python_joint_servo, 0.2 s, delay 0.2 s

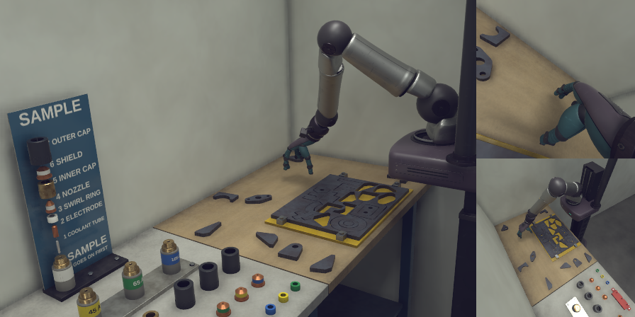R joints -27 56 -40 113 -49 -30 69, 549 -34 59, -1 0 -100, 100 -8 -1, 89, tips 15 -6 124, 23 99 126, 7 99 125, -10 40 66, -21 39 59. Torso joints 789. Base. Camera -361 1495 723, 58 -75 -33, -80 -59 -6
arm.servo_j([-0.466, 0.976, -0.694, 1.969, -0.850, -0.525, 1.209])
arm.gripper.move(0.089)
arm.move_thumb(0.015, -0.006, 0.124)
arm.move_index(0.023, 0.099, 0.126)
arm.move_middle(0.007, 0.099, 0.125)
arm.move_ring(-0.010, 0.040, 0.066)
arm.move_little(-0.021, 0.039, 0.059)
torso.move(0.789)
base.move(0.000, 0.000, 0.000)

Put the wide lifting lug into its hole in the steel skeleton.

arm.servo_j([-0.152, 1.037, -0.601, 1.664, -1.152, -0.372, 1.537])
arm.gripper.move(0.090)
arm.move_thumb(0.015, -0.005, 0.124)
arm.move_index(0.023, 0.100, 0.125)
arm.move_middle(0.007, 0.100, 0.125)
